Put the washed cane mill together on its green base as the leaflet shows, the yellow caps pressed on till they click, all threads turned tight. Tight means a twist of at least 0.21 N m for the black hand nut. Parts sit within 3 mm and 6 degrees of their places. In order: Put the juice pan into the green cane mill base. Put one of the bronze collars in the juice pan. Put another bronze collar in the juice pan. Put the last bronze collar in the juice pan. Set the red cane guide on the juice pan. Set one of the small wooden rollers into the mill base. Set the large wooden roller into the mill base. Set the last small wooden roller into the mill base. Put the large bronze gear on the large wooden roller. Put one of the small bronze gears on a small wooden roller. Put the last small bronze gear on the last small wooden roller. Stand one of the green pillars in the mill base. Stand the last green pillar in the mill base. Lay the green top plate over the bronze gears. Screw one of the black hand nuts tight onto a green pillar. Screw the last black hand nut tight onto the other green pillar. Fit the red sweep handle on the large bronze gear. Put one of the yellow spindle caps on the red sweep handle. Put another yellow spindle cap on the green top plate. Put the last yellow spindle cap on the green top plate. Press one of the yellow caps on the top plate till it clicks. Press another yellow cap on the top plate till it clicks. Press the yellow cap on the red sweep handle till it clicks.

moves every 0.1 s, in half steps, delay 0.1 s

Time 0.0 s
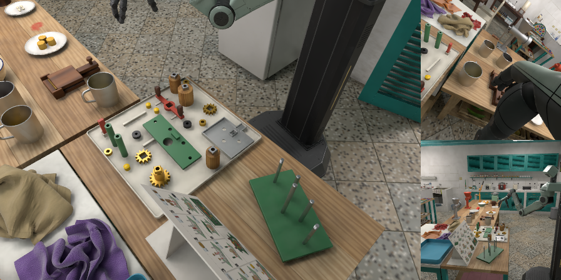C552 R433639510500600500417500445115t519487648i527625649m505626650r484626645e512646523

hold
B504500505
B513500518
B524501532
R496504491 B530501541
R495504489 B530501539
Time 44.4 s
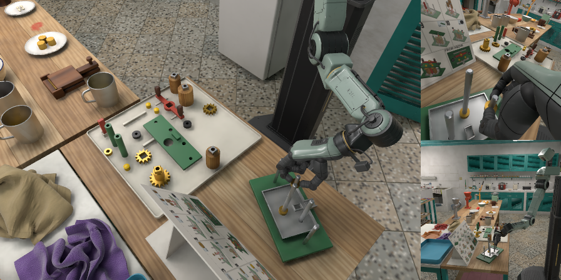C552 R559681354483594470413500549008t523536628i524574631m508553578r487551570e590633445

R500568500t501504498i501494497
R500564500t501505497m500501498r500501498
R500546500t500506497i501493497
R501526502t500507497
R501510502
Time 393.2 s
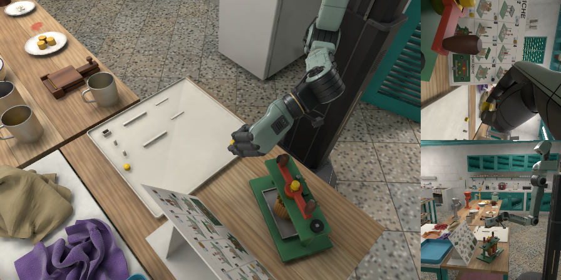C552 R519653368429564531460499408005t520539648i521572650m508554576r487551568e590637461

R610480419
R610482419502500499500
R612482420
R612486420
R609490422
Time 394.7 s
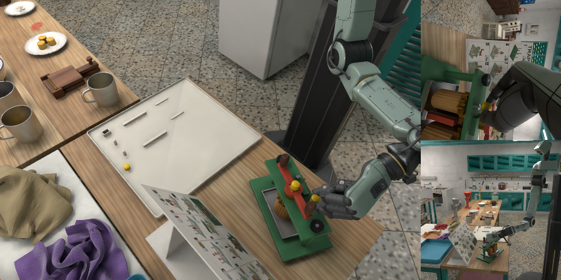C552 R566664334430564532459500409006t521538648i521572650m508554576r486552568e600629429

hold
R499500503m500500502
hold
hold
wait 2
R498504501
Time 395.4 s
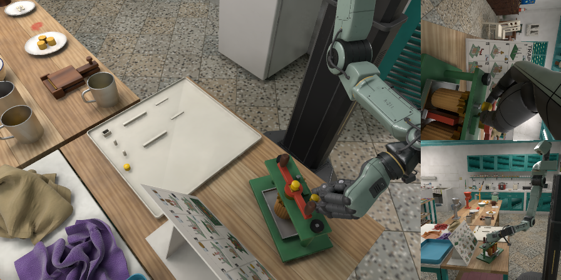C552 R565664335430564531459500409007t521537649i522572650m508554578r486551568e600629430

R497508502
R497510502
R498510501
R500510500
R500506500
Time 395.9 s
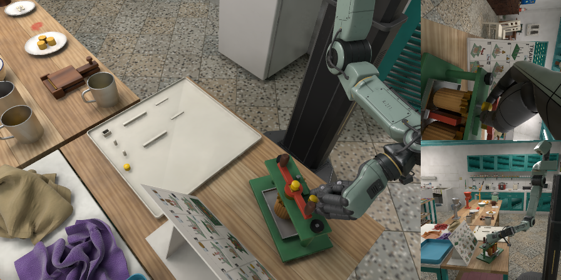C552 R565666335430564531459500409007t521537649i522572650m508554578r486551568e600629430

hold
R500500500
hold
hold
R500504500
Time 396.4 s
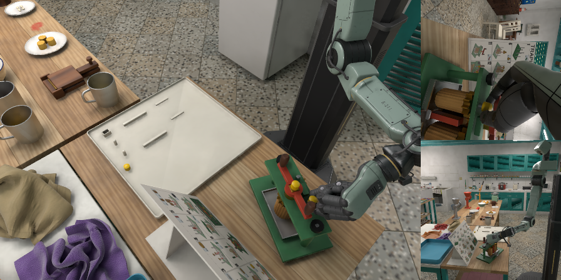C552 R565667335430564531459500409007t520537649i522572650m508554578r486551568e600629430

R499508498
R499508498
Rt501508498
Rt502509498i501494499m500500499
Rt502511497i501492498r500501499
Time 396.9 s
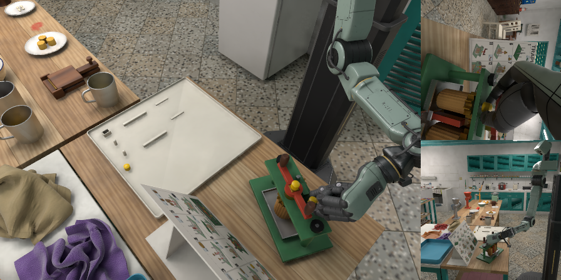C552 R565668335430564532459500409007t519537649i522572649m508554578r486551568e600629430

Ri501491498
Rt501505499i500496499
R497500499t500499500i500501500m500500501r500499501
Rr500499501
Rt500499500i500501500
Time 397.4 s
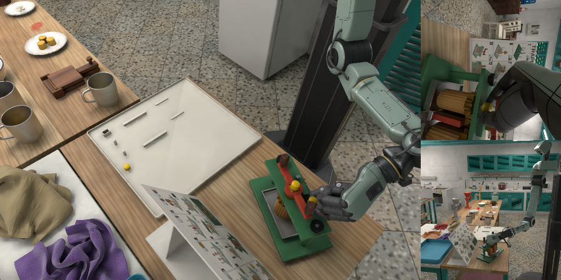C552 R565668335430564532459500409007t519537649i521572650m508554577r486552568e600629430

Rt500499500i500501500
Rt500498500i500502500
R498486501t500497500i500503500
R498460501t500496500
R498440501t500498500i499503500m500500502r500499502
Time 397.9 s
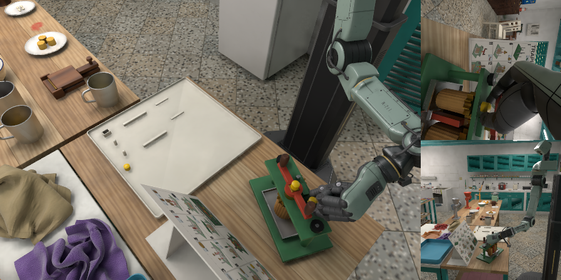C552 R565667335430564532459500409011t519534649i522574650m508554578r486551568e600629430

R500430500t500502500i499501500r500499506
R489434505498506497500t500499500i499504500m500497506r500499506
R467446512496514491500t500499500i499504500m500499505r500499507
R438476521491524482500m500500503r501499506
R410508530485536477500m500500503
